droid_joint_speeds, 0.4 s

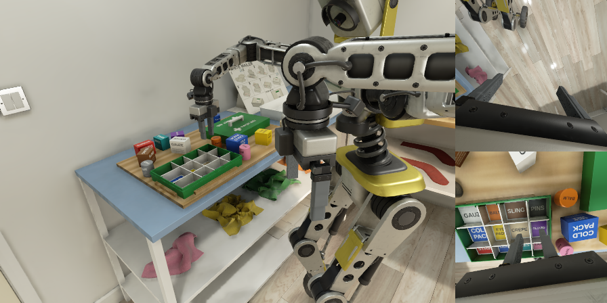R joints 105 48 -112 100 -84 78 91, 463 -238 133, 2 -2 -100, -68 -74 0, 33. L joints 3 108 11 126 113 -90 37, 305 343 247, 0 0 -100, 0 100 0, 110. Torso joints 416. Base. Camera 447 716 519, -5 -90 -44, -99 10 -9

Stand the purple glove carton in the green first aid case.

[-0.07, 0.20, 0.07, -0.58, -0.14, -0.08, -1.65, 0.45, 0.00, 0.00, 0.00, 0.00, 0.00, 0.00, 0.00, 0.00, 0.000, 0.000, 0.000, 0.000]
